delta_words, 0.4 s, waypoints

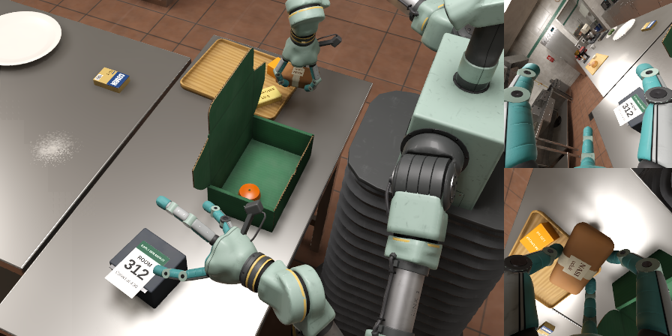R 151 1015 1155, 3 99 15, -26 16 -95, 64, tips 0 -48 147, 28 22 145, -28 22 145. L -101 830 558, -81 11 58, 58 31 75, 142, tips 0 82 147, 71 -41 147, -71 -41 147. Base. Camera 2019, 2 77 64, 100 -3 0

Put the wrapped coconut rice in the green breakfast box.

R left 26 up 6 near 140 cw 6 close 16t500511499i498493500m502494500 L right 0 B500500500
